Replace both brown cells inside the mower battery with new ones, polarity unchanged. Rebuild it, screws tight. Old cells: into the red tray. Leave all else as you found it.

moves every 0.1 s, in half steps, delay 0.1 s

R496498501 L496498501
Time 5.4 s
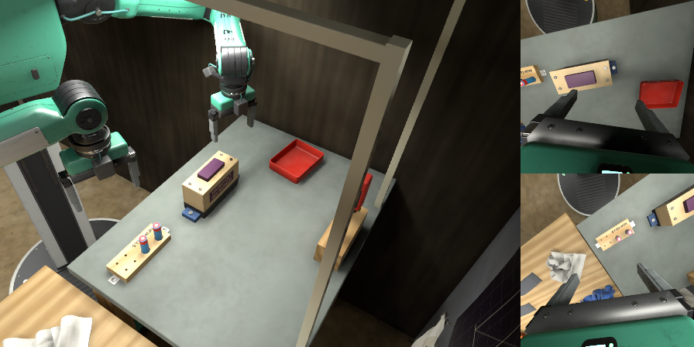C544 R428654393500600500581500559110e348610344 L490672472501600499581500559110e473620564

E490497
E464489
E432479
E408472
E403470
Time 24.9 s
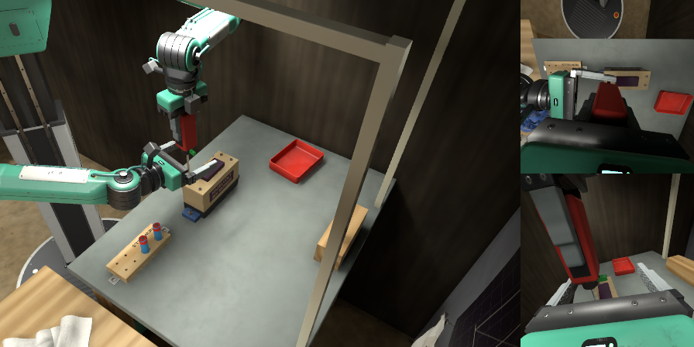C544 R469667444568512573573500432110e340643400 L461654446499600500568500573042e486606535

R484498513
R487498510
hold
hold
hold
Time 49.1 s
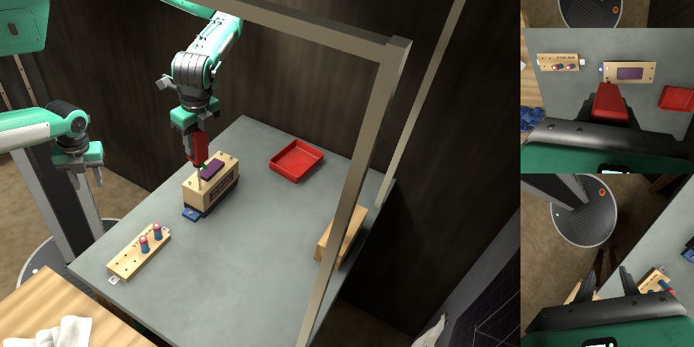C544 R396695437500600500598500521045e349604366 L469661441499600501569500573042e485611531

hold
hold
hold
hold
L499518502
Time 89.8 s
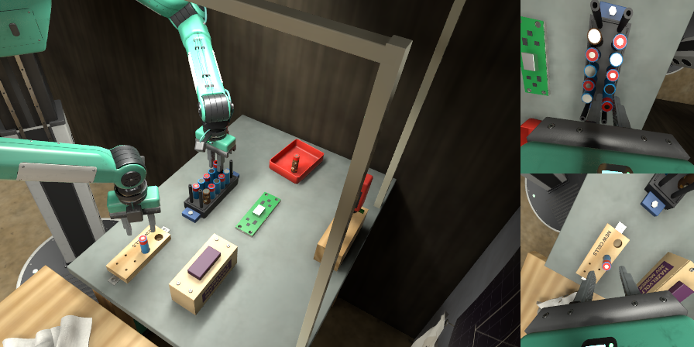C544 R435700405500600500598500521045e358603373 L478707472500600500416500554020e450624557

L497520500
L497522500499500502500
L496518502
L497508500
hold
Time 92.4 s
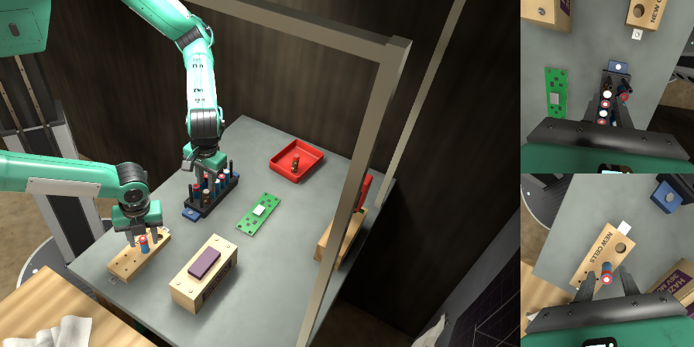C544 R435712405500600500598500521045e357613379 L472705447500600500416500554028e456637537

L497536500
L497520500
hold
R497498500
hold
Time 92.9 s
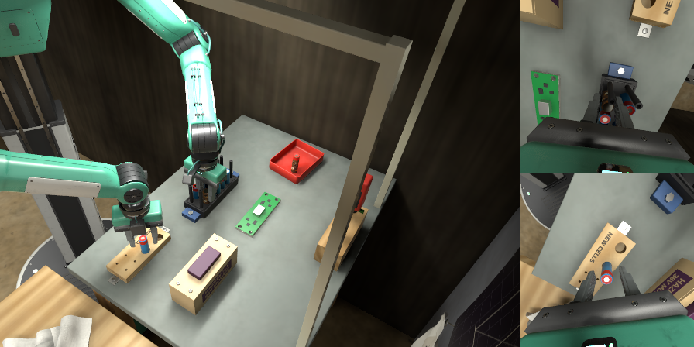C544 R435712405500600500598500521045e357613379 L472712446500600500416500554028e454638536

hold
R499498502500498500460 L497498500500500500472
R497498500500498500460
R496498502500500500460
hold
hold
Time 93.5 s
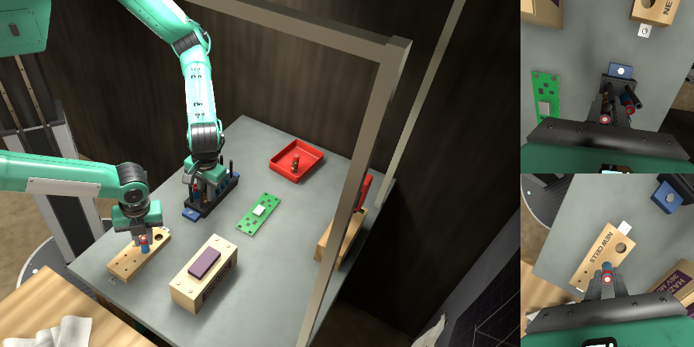C544 R435712405500600500598500521020e357613379 L472712446500600500416500554020e454638536

hold
R499490502 L499490502
R499476502 L499474502
R498450499501500498500 L499448502
R498422499503500497500 L499418502
R502416491508502494500 L497398500e531472510
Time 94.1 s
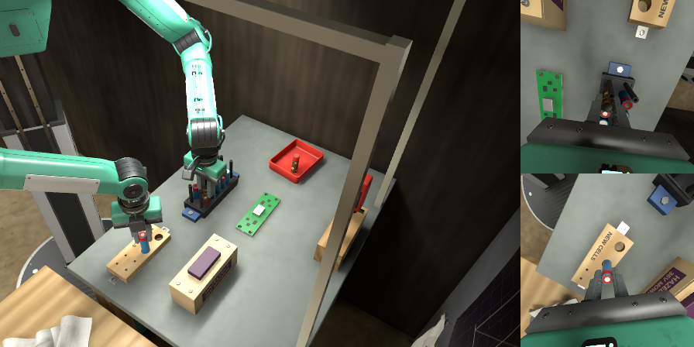C544 R435707405500600500598500521020e357610376 L472706446500600500416500554020e456637537

R508428481516504487500 L497390500
R513448475521506481500 L506400508501500498500
R515466469525506476500 L523420519
R517474467529506474500 L547450534
R517476467529506474500 L572482551
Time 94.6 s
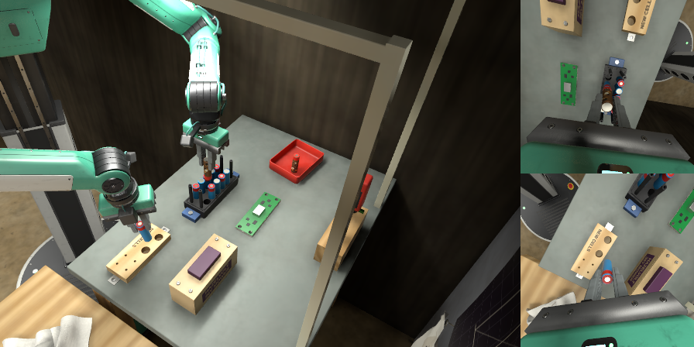C544 R439690400514598515597484516020e347604364 L475680448500600500416501554020e463629541

R518476468527508476500 L586504562
R518476468526508475500 L590514563e505464535
R517476467526506475500 L589518562e507468526
R516476464529506474500 L587518561e505474519
R516474464529506474500 L587516561
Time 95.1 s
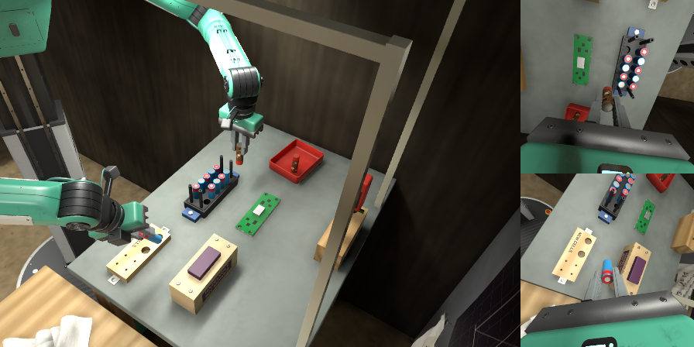C544 R444684391537585537591459503020e334612360 L498681463500600500416500554020e464619551

R515474463526508475500 L587516561
R515472466526508475500 L589516562
R515472466527506476500 L587516564
R515472466529506474500 L587516561e521484494
R516472464527508473500 L587518561501502498500e527484489
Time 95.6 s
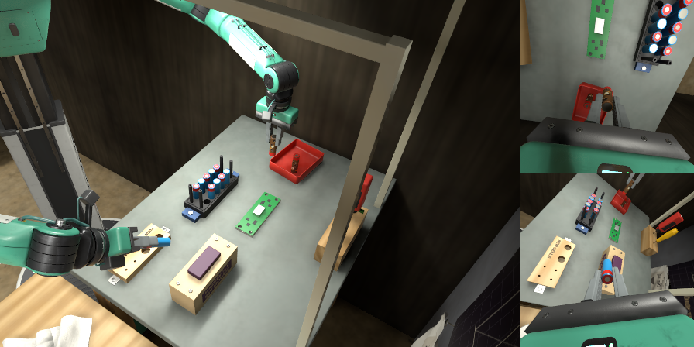C544 R449678380557562554579441484020e327621364 L522686480500600500416500554020e465615553

R515472463526508475500 L587518561e528490482
R515470463527506476500 L584522558e527496476
R514470465527506476500 L569540549e525506466
R512472466525506476500 L547570534e519522458
R510476472519506480500 L523580519
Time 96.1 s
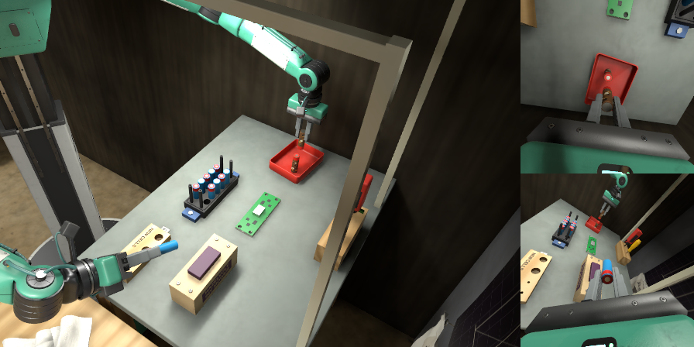C544 R454670370572531562562431462020e331628372 L546694496500600500416500555020e472613548

R505482481514504486500 L506572508
R500488490508502494500 L497554500
L494536498
L494520501
L496506502
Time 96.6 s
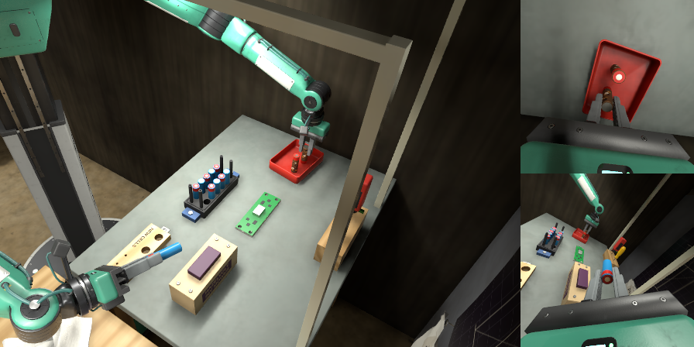C544 R456667365576516563553430453020e337627375 L549712498500600500416500555020e473621539

hold
hold
R499498502501500498500
hold
L497504500500500500525
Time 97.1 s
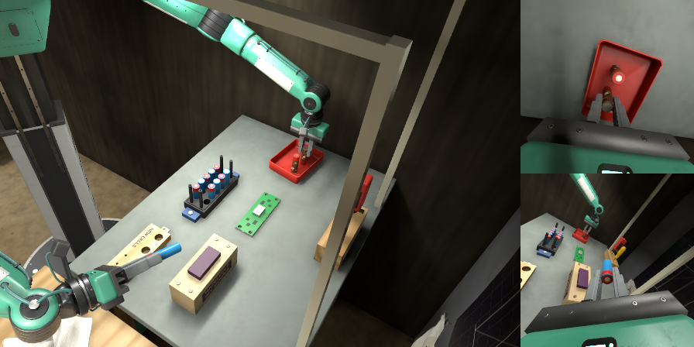C544 R456667365576515563553430452020e337627375 L549712498501600500416500555020e473621539

R497496503
L497502500
hold
L496486502
L496472502
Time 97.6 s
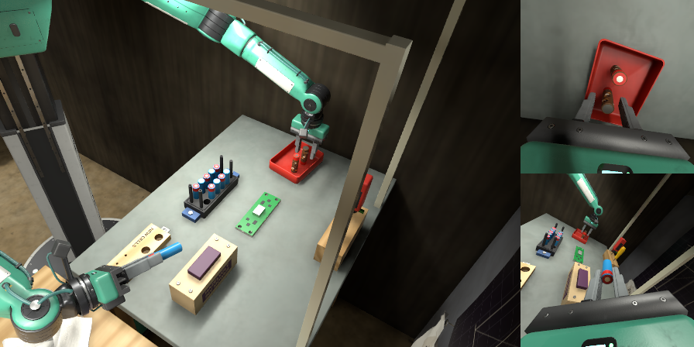C544 R456667365576515563553430452020e337628375 L550713498500600500416500555045e473621539

L496450499
L494428498499500502500
L484424482496498507500
L466438457493496518500
L452456435490494525500e517498483
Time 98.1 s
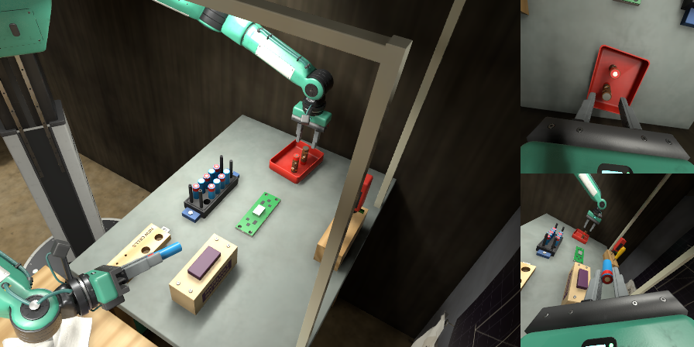C544 R456667365576515563553430452020e337627375 L548699496498600499416499554045e473616544

L442472422487492531500e514510470
L436480414486492533500e512522460
L436484411486492533500e508528455
L436482411486492533500e507530454
L434480413485492534500
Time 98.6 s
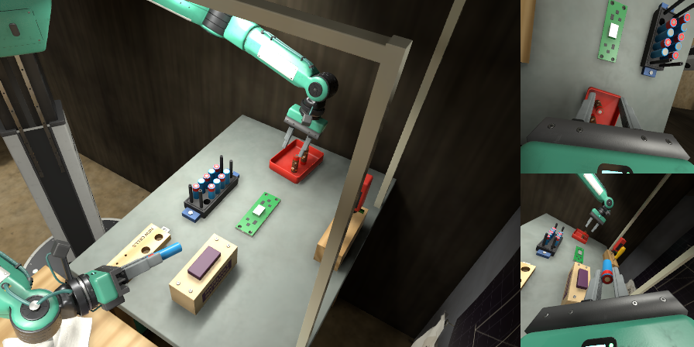C544 R456667365576515563553430452020e337627375 L533692475472595487415482550045e475619537

L434480413485492534500
L437480412485490534500
L439480414486490533500
L439480414486492533500
L437478412486492533500
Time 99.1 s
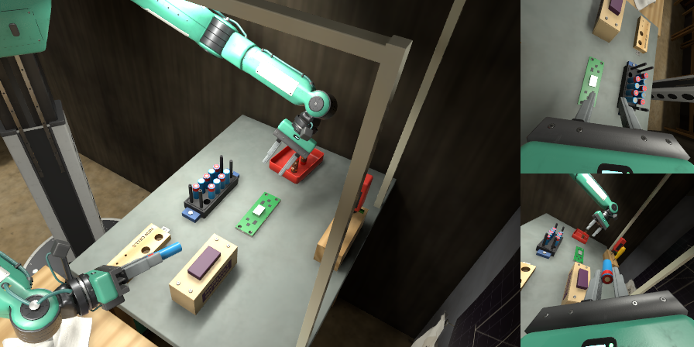C544 R456667365576515563553430452020e337627375 L517687451446579472420462546045e475629525

L437478412486492533500
L439478414485492531500
L440478415483492533500
L442476413485490534500
L442476413486490533500
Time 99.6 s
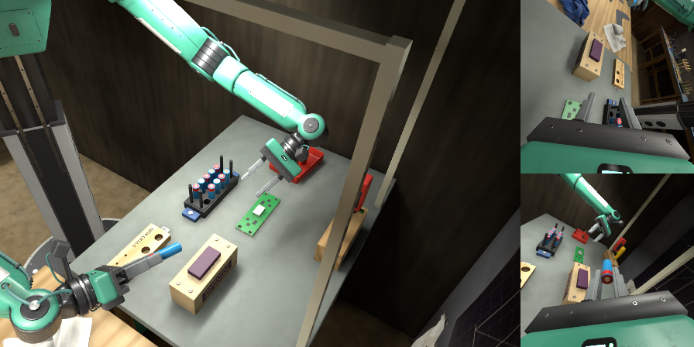C544 R456667365576515563553430452020e337627375 L500682426427554458432445548045e470639510

L440476415486492533500
L440478415486492533500
L442478413486492533500
L443476415486492533500
L445474416486490533500
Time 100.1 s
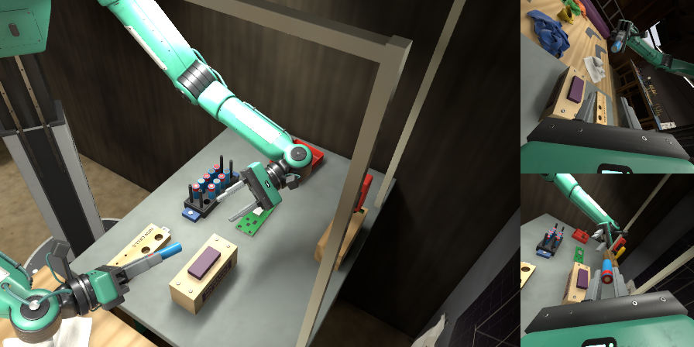C544 R456667365576515563553430452020e337627375 L485677402419523447448432551045e461648493

L445476416486490533500
L448478421486492530500
L455480429488492527500
L463484447491494521500
L475488467494496513500
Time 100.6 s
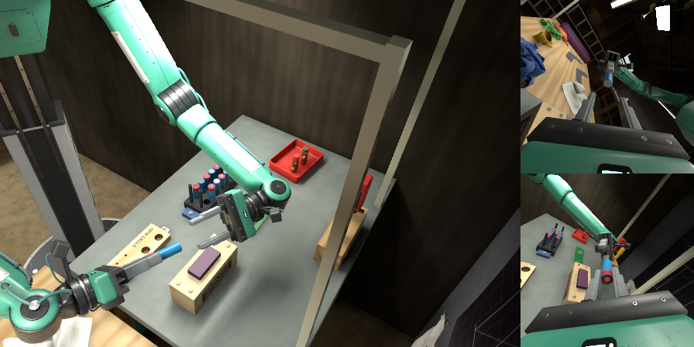C544 R456667365576515563553430452020e337628375 L471671380421491439465425556045e450653477

L487492484496498507500
hold
hold
hold
hold
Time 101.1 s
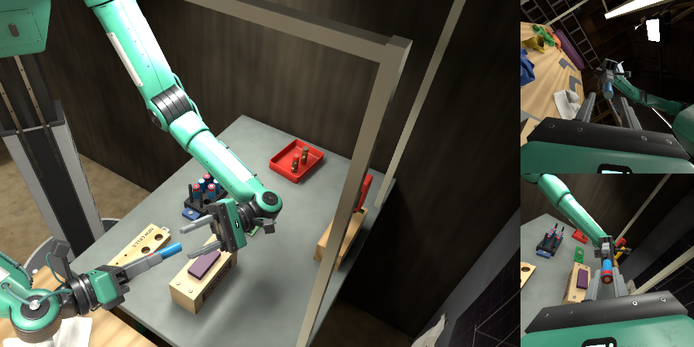C544 R456667365576515563553430452020e337628375 L468670375423484438469425558045e447654473

L485490487501498498500
L471486476
L465486474
L469490477
L482494488
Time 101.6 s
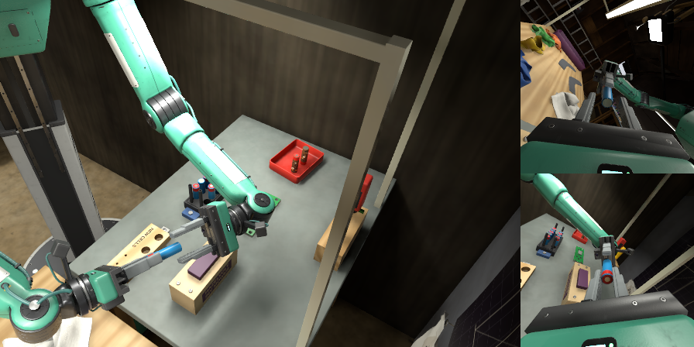C544 R456667365576515563553430452020e337628375 L463668370423485438468425557045e444655472

hold
hold
hold
hold
L496496502500498500460
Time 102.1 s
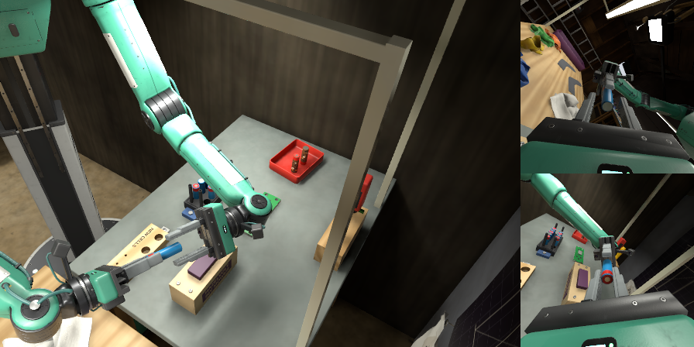C544 R456667365576515563553430452020e337627375 L462667369423485438468425558045e443655471

L496498502500500500460
L496498502500500500460
hold
hold
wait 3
R496496502500500500540
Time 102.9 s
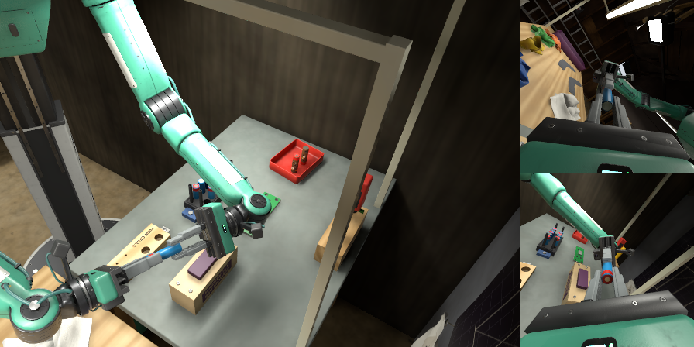C544 R456667365576515563553430452020e337627375 L462667369424485437468424557020e442655472

R496496502500500500540
R496498502498500499540
R496498502498500499526
R496498502500500500500
hold
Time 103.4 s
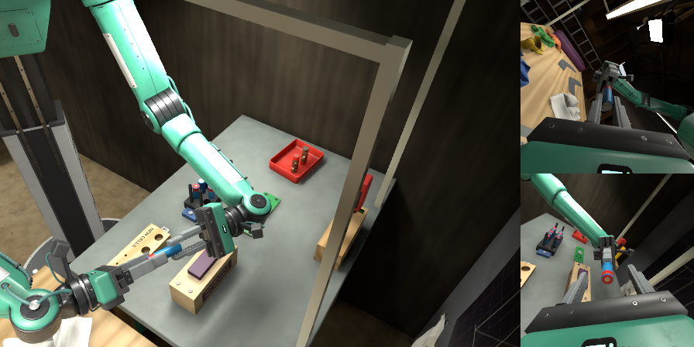C544 R456667365576515563553430453076e337627375 L462667369424485437468424557020e442655472

R491496498 L503498505
R480492489 L514500514
R473492486502500501500 L521502525501502496500
R469494493503500503500 L517504532503502490500
R473494517508500506500 L510506542507504482500
R476498542515500513500 L501506550512506473500
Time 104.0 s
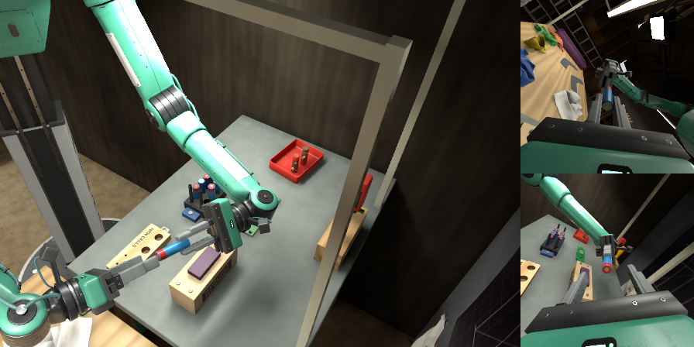C544 R452666363576516563554431452076e332628373 L466669374423488438466425557020e445654474

R475500565520498516500 L495504553514508467500
R474500577523498519500 L497506554514510467500
R473502581525500523500 L497506554514510467500
R474502582527498524500 L495506553514510467500
R474502582526498522500 L498506553515508466500
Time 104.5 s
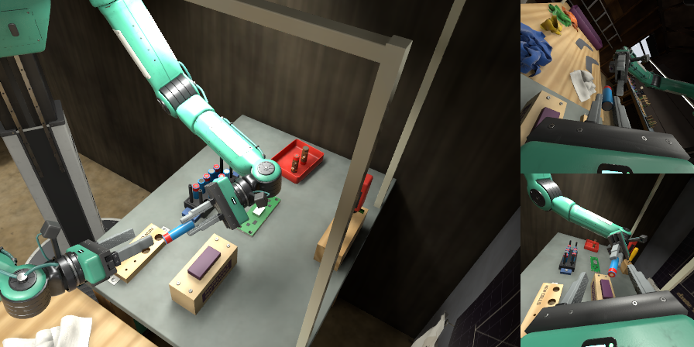C544 R446667379573516566564451441076e319635374 L467671388419519444449430551020e451653490

R473502584526498522500 L500506554515508466500
R473500584526498522500 L500506554514510467500
R471500582526498522500 L500504554514510467500
R474502577525500520500 L501504555514508467500
R477502569523500519500 L501504555514508467500
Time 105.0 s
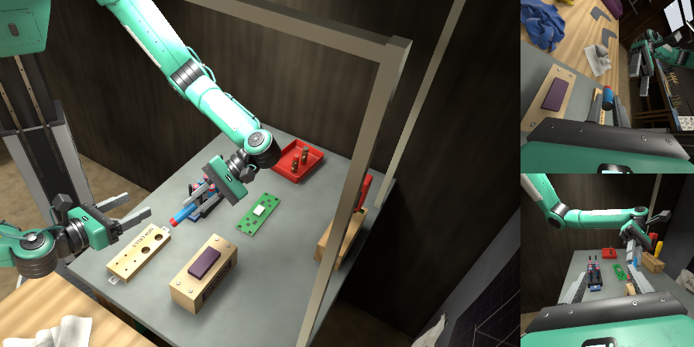C544 R439668402569514571572482433076e310641378 L467673402426551455432443547020e457649505

R483498553517498514500 L501504555515510466500
R488500534511498509500 L501504555515510466500
R492500516506500505500 L504504555515508469500
R494498508 L504502555515508469500
L503502557515508466500
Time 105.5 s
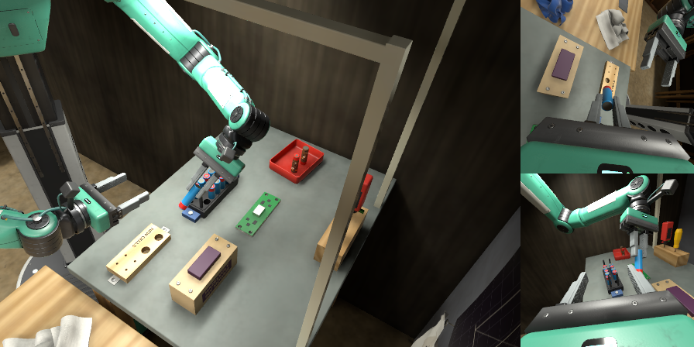C544 R436668414568512573573501432076e307643380 L468675417444577470420460546020e462642519

L503502557515510466500
L504500555514510467500
L505500553514508467500
L506500556515508466500
L506498556515510466500
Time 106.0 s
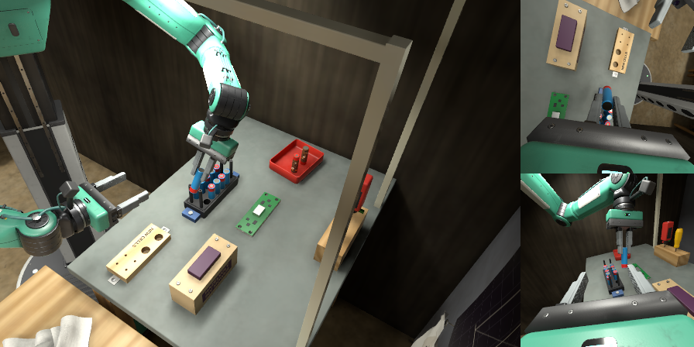C544 R435668414568512573573501432076e306643380 L470676432470594485415480548020e467633531

L505502553515508469500
L504510549514508470500
L503530541511506478500
L500560526507504485500
L500570513504502493500
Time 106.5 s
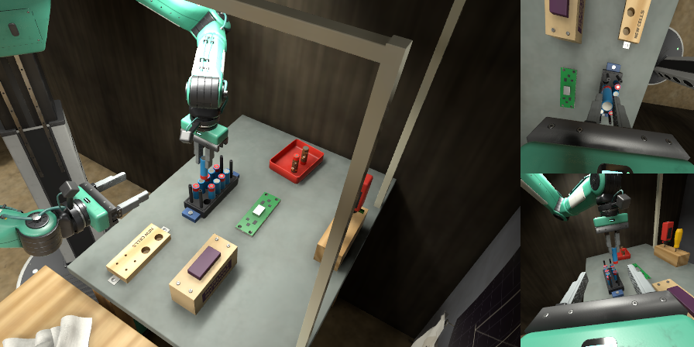C544 R435668414568512573573501432076e306643380 L472679445497600499415498553020e469625539

L499554504
L499530502
L496510502498500499500
hold
hold
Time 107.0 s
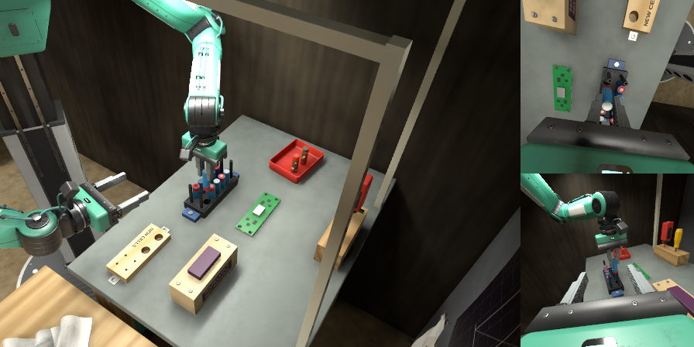C544 R435668414568512573573501432076e306643380 L472692447500600500416500554020e465628539

hold
L497510497500502500500
L497526495
L497540497
L497548500
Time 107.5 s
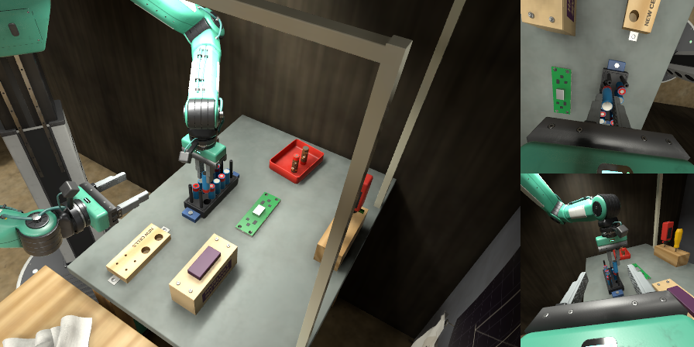C544 R435668414568512573573501432076e306643380 L472695446500600500416500555020e464630538

L496544502
L496532502
L497522500
L497516500
L497508500
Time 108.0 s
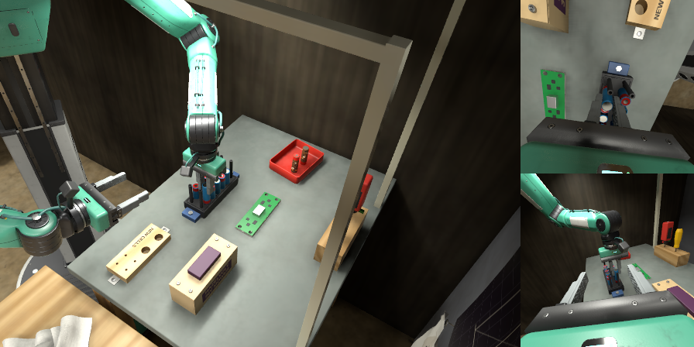C544 R435668414568512573573501432076e306643380 L472705446500600500416500555020e461633537

hold
hold
hold
L497510500
L497520500
